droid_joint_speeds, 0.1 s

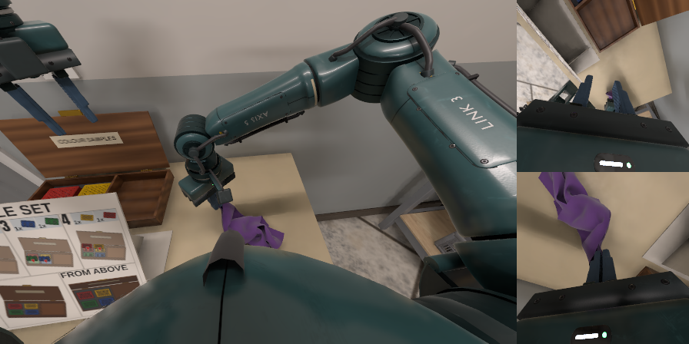R joints 106 2 -111 99 -76 68 52, 360 64 139, -1 1 -100, -64 77 1, 2. L joints 125 55 -96 103 -65 106 -84, 406 261 370, 1 0 -100, 71 -71 1, 37. Torso joints 360. Base. Head -8 48. Camera 107 -11 526, 66 -9 -74, -14 -99 0

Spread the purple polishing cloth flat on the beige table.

[0.14, 0.28, 0.34, -0.25, 0.24, 0.49, -1.61, 0.96, 0.00, 0.00, 0.00, 0.00, 0.00, 0.00, 0.00, 0.66, 0.000, 0.000, 0.000, 0.00, 0.00, 0.00]
